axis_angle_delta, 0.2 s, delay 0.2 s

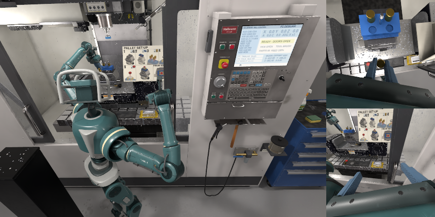R 333 -210 1453, 52 76 -39, 85 -50 17, 110. L 326 557 1420, 31 15 -94, 46 -89 1, 21. Base. Camera -171 -826 1886, 55 63 -55, 74 -67 -3

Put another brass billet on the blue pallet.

right position: 0.0 0.0 0.0
left position: 4.0 6.6 2.2; rotation: 0.48 -0.81 -0.34 0.6; gripper: 0.0
base: 0.0 0.0 0.0
